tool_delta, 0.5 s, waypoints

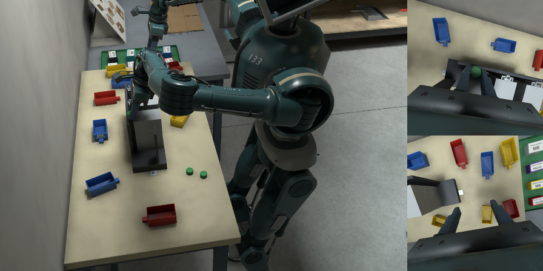R -203 792 1385, -26 97 -5, -18 0 98, 68. L -233 817 1022, -37 93 -6, -18 0 98, 23. Base. Camera 1875, 0 67 74, 100 0 0

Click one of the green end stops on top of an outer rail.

R501501501500500500500 L498500503500497501489 B500500500
